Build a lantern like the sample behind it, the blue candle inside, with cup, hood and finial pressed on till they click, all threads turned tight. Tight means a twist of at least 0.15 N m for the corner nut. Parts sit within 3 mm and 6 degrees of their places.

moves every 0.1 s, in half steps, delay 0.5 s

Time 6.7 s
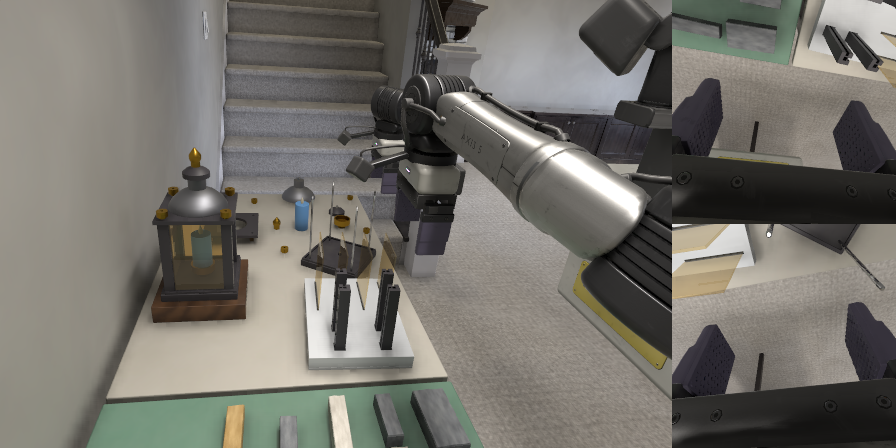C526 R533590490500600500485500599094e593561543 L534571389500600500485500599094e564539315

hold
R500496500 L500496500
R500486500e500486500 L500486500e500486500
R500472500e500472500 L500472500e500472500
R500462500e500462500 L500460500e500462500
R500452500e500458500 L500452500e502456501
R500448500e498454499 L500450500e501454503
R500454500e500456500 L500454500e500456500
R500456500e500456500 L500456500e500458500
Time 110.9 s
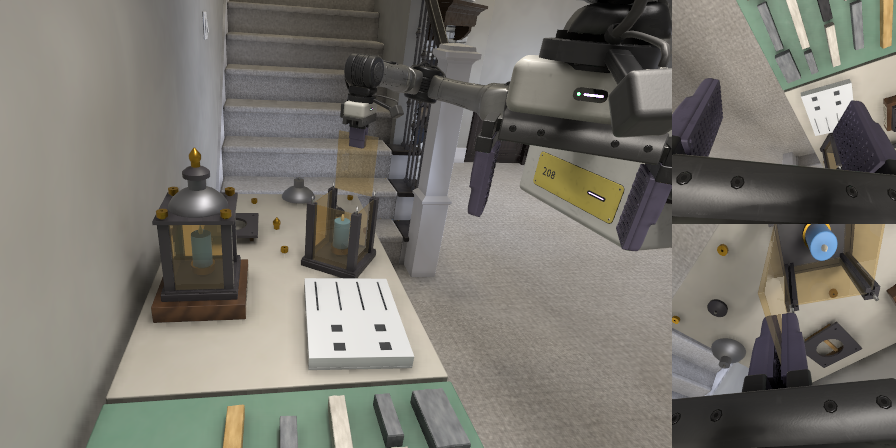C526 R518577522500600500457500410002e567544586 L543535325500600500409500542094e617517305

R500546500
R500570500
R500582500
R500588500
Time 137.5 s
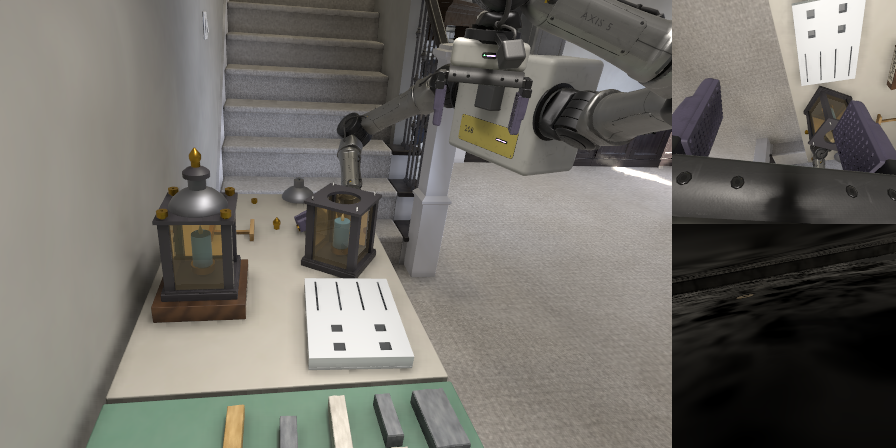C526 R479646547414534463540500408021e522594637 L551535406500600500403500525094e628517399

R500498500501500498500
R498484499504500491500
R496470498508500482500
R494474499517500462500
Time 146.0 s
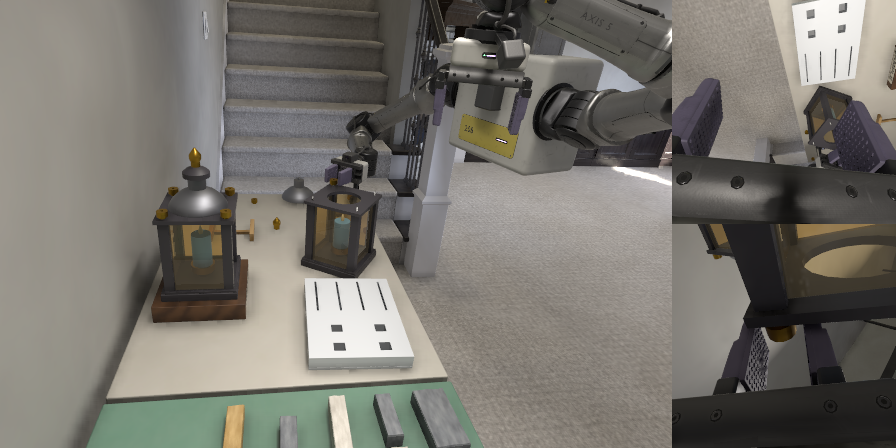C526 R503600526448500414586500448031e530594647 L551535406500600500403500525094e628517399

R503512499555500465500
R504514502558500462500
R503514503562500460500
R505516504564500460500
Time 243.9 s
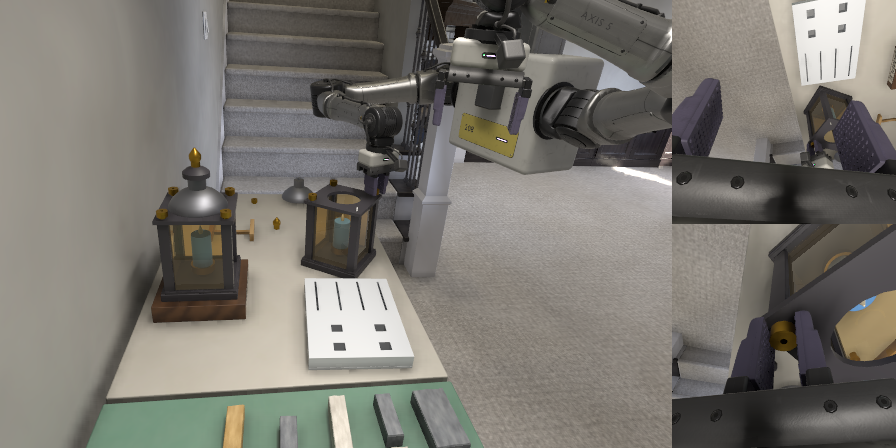C526 R531604515500600500409500459021e497560589 L551535406500600500403500525094e628517399

R497500497500618500500
R497500497500618500500
R496500498500618500500
R496500498499618502500e504514502
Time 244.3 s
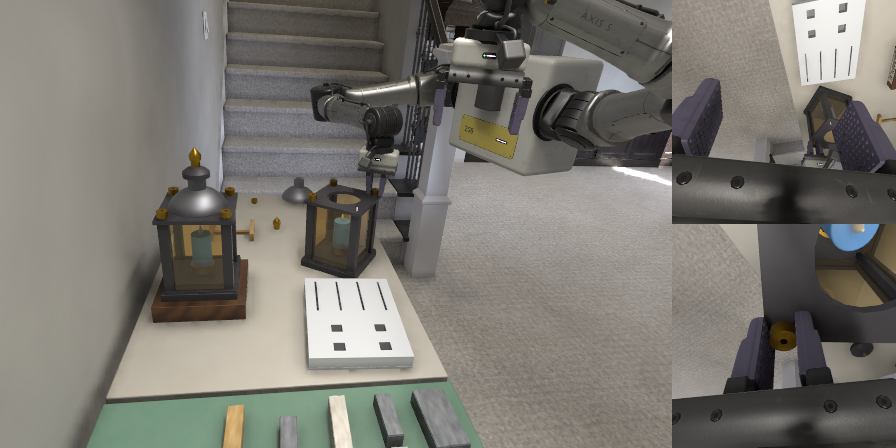C526 R531604515500600500410500544021e497563589 L552535406500600500403500525094e628517399

R496500498499618502500
R496500498500618500500
R496500498500610500510
R496500498500568500507
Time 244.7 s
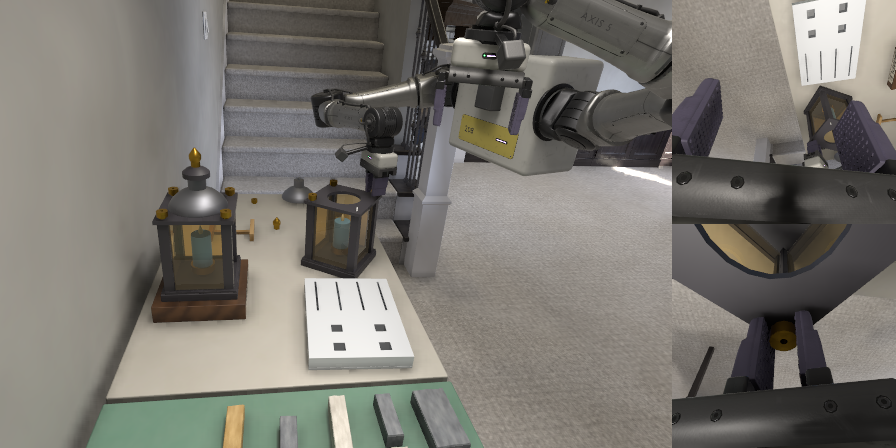C526 R532605515501600500476500597021e498568589 L552535406500600500403500525094e628517399

R498500499499526502500
hold
hold
hold
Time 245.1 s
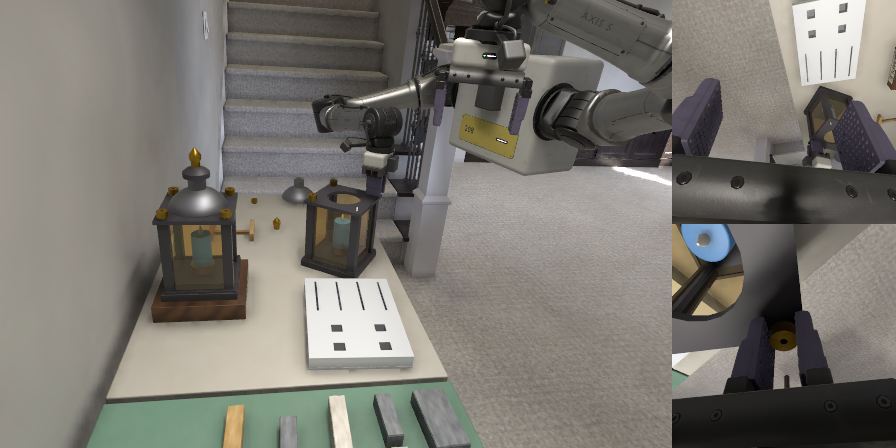C526 R532605515501600500558500582021e499572589 L552535406500600500403500525094e628517399

R500500500500490500500
R500500500500450500500
R500500500500408500500
R500500500500386500500e493474501
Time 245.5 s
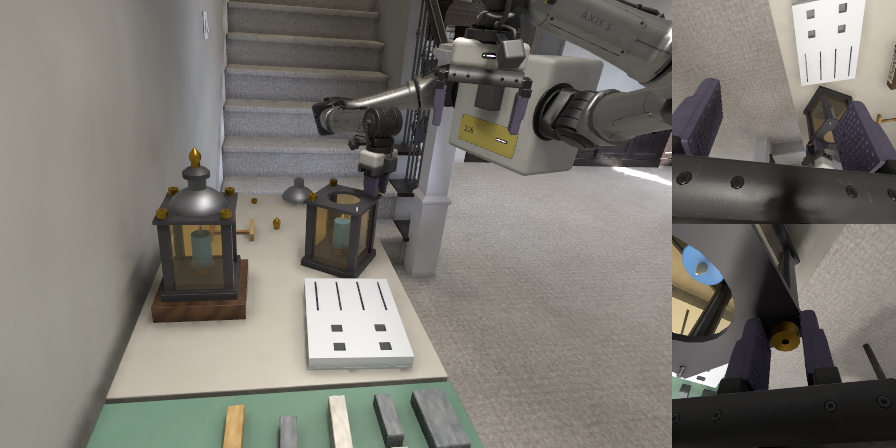C526 R531605515500600500567500574028e499573589 L551535406500600500403500525094e628517399

R500500500500382500500
R497500501500382500500
R500500500500384500500
R500500500500384500500
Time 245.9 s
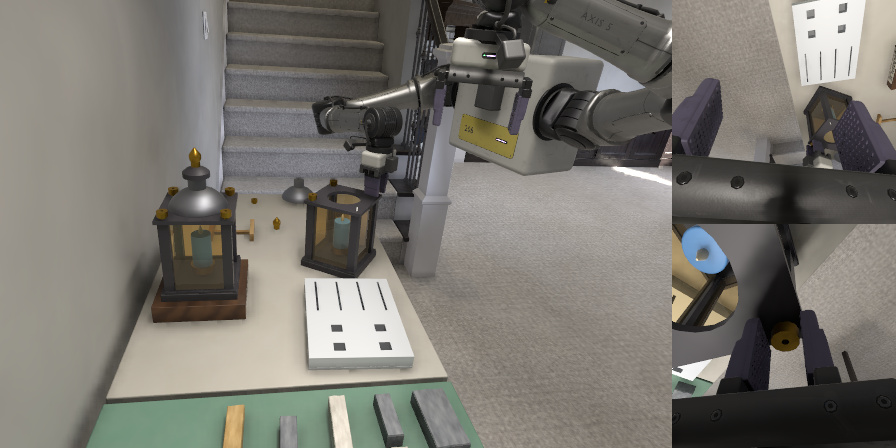C526 R531605515500600500537500593028e499571589 L551535406500600500403500525094e628517399

R500500500500382500500
R500500500500382500500e495474496
R500500500500382500500
R500498500499382502500
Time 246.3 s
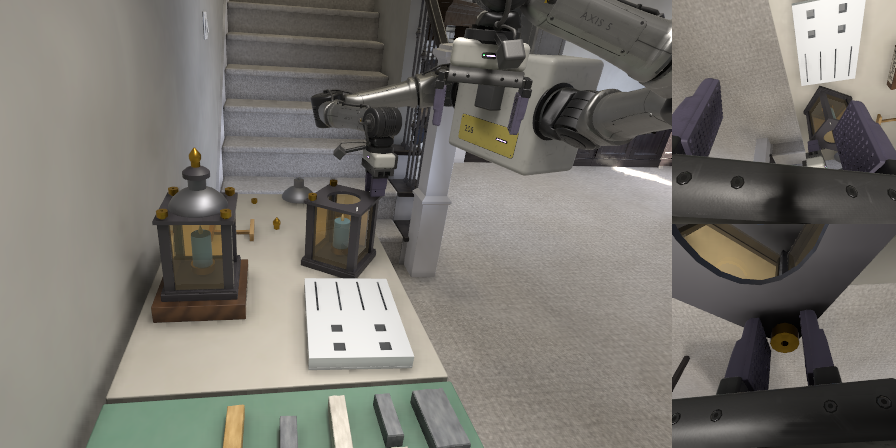C526 R531605515500600500452500588028e498566589 L551535406500600500403500525094e628517399

R500500500499382502500
R500500500500384500500
R500500500500384500500
R500500500500382500500
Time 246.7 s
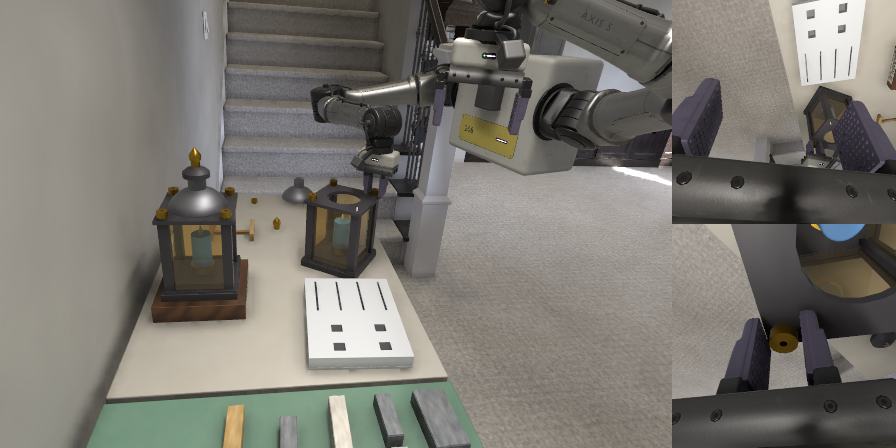C526 R531605515500600500402500519028e497562589 L551535406500600500403500525094e628517399

R500500500500382500500
R500500500500382500500e498478495
R500500500500382500500
R500498500500382500500
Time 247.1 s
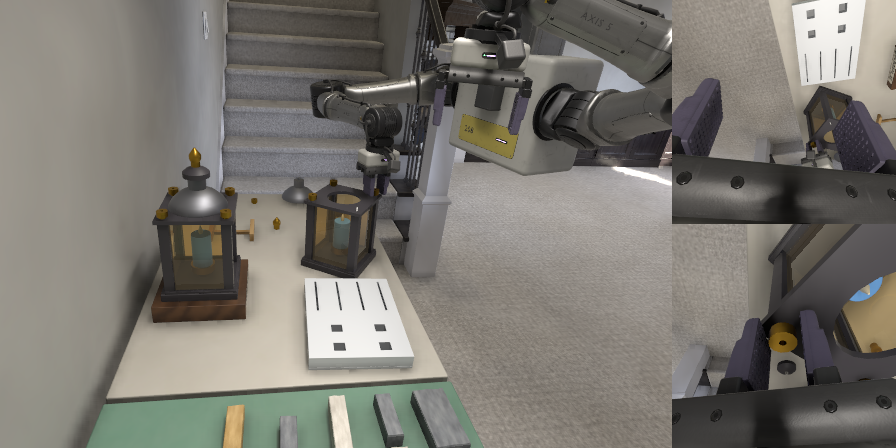C526 R531605515500600500422500437028e496559589 L551535406500600500403500525094e628517399

R500500500500382500500
R500500500500382500500
R500500500500384500500
R500500500500382500500e499482497
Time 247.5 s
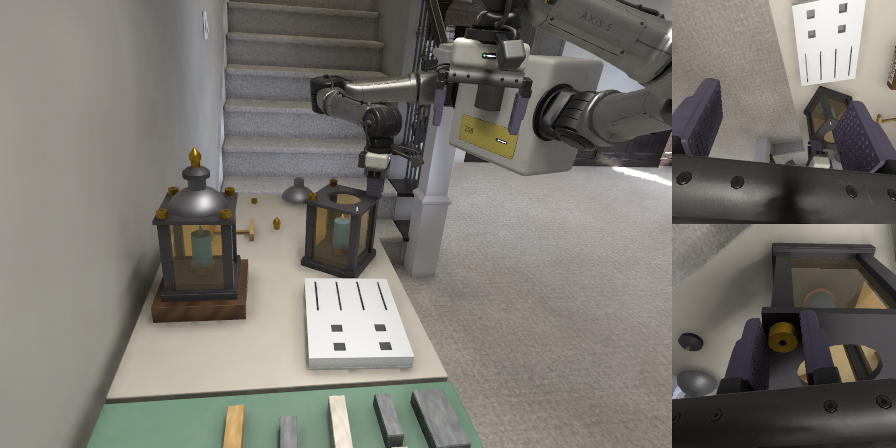C526 R531605515500600500498500400028e496555588 L551535406500600500403500525094e628517399

R500500500498382499488
R500498500498382499500
R499500502500392500500
R500500500500432500500
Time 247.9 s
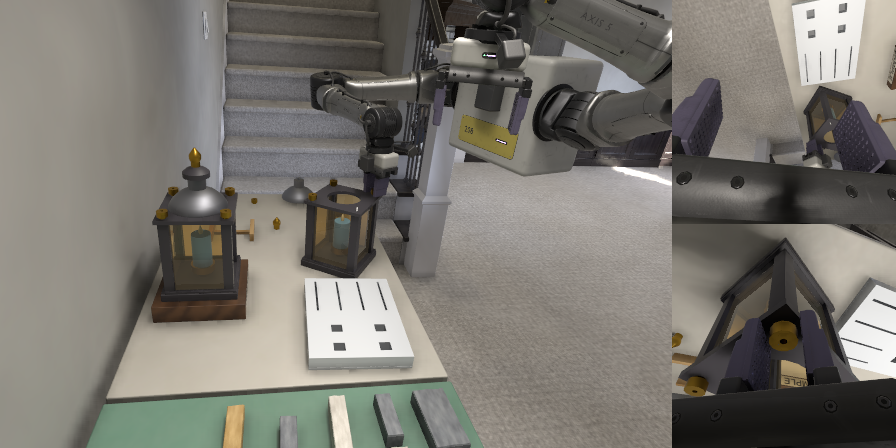C526 R531605515500600500576500434028e495553588 L551535406500600500403500525094e628517399

R498500499500474500500
R498500499
hold
R498500499500502500494
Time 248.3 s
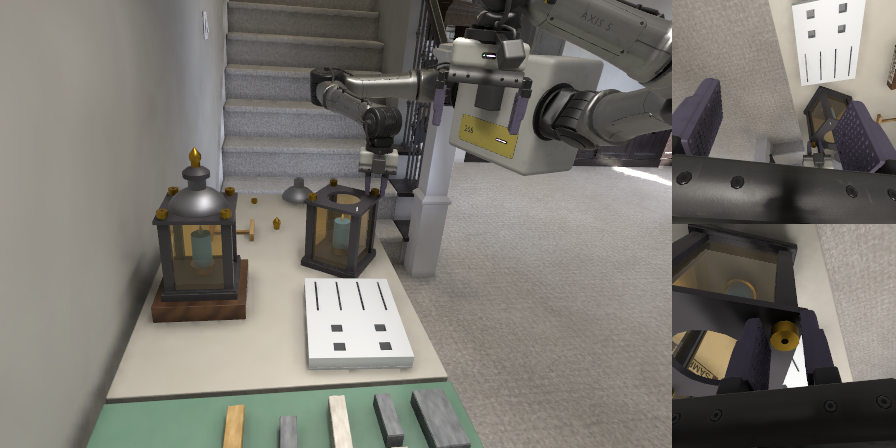C526 R531605515500600500599500514023e495550588 L551535406500600500403500525094e628517399

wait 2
R498500499500548500500
R498500499500598500500
R498500499500618500500
R498500499500618500500e502508501
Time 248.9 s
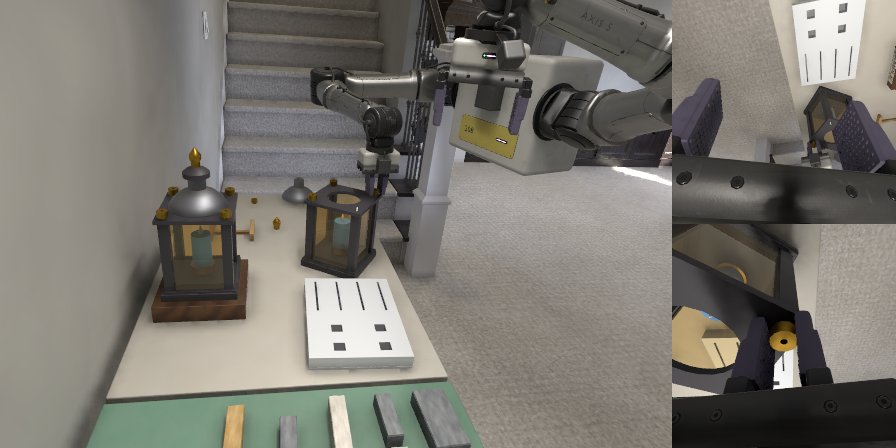C526 R531605515500600500597500525021e495550588 L551535406500600500403500525094e628517399

R498500499500618500500
R498500499500618500500
R498500499500618500500
R498500499500616500500e501508498
